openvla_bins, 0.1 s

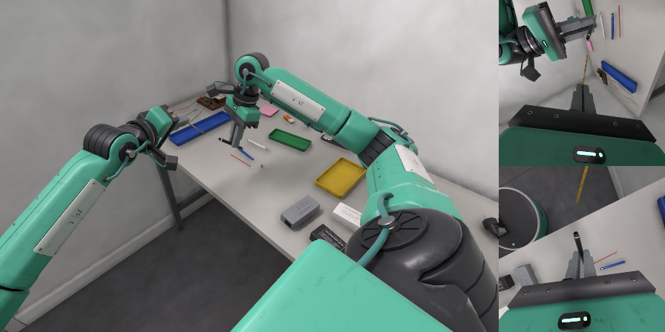R -44 -70 725, -25 80 55, -50 -59 63, 8. L -171 -116 642, 41 -38 83, -61 56 56, 1. Camera 573, 0 -75 -66

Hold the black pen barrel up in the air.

128 129 124 122 139 134 1 129 128 128 128 128 128 0
